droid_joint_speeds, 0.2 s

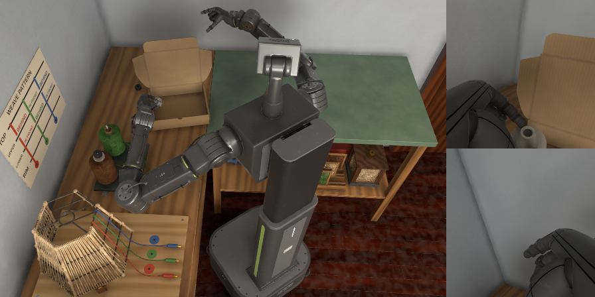R joints 61 37 -35 97 51 -51 76, 663 -126 385, 38 81 -45, 92 -31 22, 61, tips 13 -11 103, 13 89 104, 5 36 62, -8 33 56, -18 32 50. L joints 15 66 -19 125 50 -35 77, 520 210 216, 31 -73 -61, -95 -25 -19, 16, tips 13 -20 104, 13 -59 105, 6 -37 55, -9 -36 48, -18 -34 44. Torso joints 711. Base. Camera -574 596 1358, 51 -33 -79, -55 -84 0

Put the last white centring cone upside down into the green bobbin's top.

[0.00, 0.00, 0.00, -0.01, 0.01, 0.00, -0.01, 0.24, 0.000, 0.000, 0.000, 0.000, 0.000, 0.000, 0.000, 0.000, 0.000, 0.000, 0.000, 0.000, 0.000, 0.000, 0.000, 0.01, -0.01, -0.01, 0.00, 0.00, -0.01, 0.00, 0.99, 0.000, 0.000, 0.000, 0.000, 0.000, 0.000, 0.000, 0.000, 0.000, 0.000, 0.000, 0.000, 0.000, 0.000, 0.000, 0.000, -0.017, -0.017, 0.60]
